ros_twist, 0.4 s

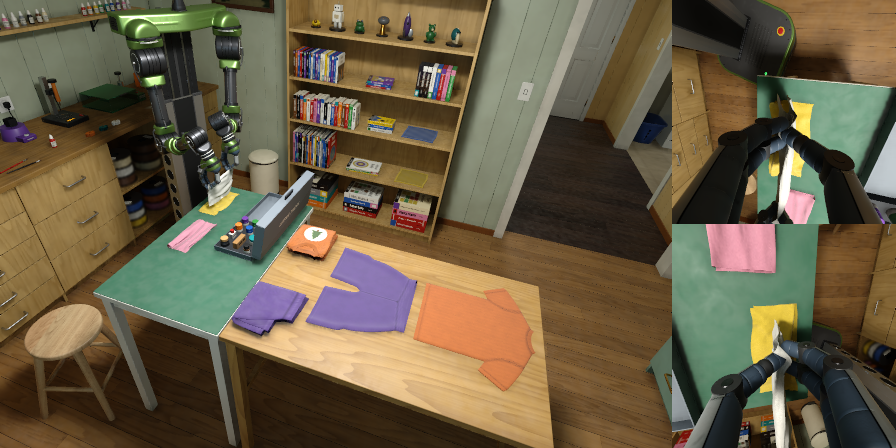R 452 -248 930, -17 -6 -98, -90 -39 17, 0, tips 0 -6 146, 12 6 147, -12 4 147. L 400 -92 946, -16 -6 -99, 94 31 -17, 0, tips 0 5 146, 12 -4 147, -12 -4 147. Base. Camera 1856 -1167 1895, -48 66 -58, 78 62 6

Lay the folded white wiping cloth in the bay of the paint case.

right_twist: {linear: {x: 0.020, y: 0.006, z: -0.040}, angular: {x: 0.00, y: 0.00, z: 0.00}}
right_gripper: {position: 0.000}
right_thumb: {thumb_x: 0.000, thumb_y: 0.000, thumb_z: 0.000}
right_index: {index_x: 0.000, index_y: 0.000, index_z: 0.000}
right_middle: {middle_x: 0.000, middle_y: 0.000, middle_z: 0.000}
left_twist: {linear: {x: 0.021, y: 0.008, z: -0.030}, angular: {x: 0.00, y: 0.00, z: 0.00}}
left_gripper: {position: 0.000}
left_thumb: {thumb_x: 0.000, thumb_y: 0.000, thumb_z: 0.000}
left_index: {index_x: 0.000, index_y: 0.000, index_z: 0.000}
left_middle: {middle_x: 0.000, middle_y: 0.000, middle_z: 0.000}
cmd_vel: {linear: {x: 0.000, y: 0.000}, angular: {z: 0.000}}
